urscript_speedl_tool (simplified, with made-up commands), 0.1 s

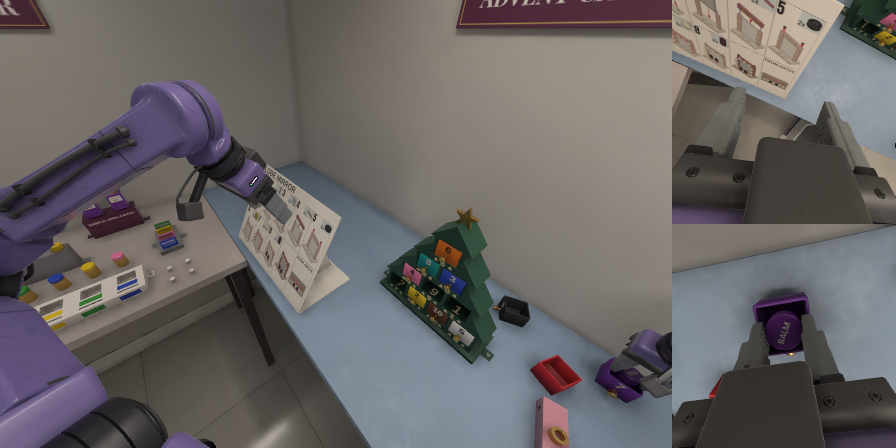R 616 557 202, 20 97 15, 61 0 -79, 35. L -129 268 387, 28 88 37, 80 0 -60, 72. Base. Camera 1468, 0 62 78, 100 0 0

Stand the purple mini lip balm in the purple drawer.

right: speedl(in_tool([0.000, 0.000, 0.000, 0.00, 0.00, 0.00]), a=5)
right: rq_move(61)
left: speedl(in_tool([0.000, 0.000, 0.000, 0.00, 0.00, 0.00]), a=5)
left: rq_move(59)
set_base([0.000, 0.000, 0.00])
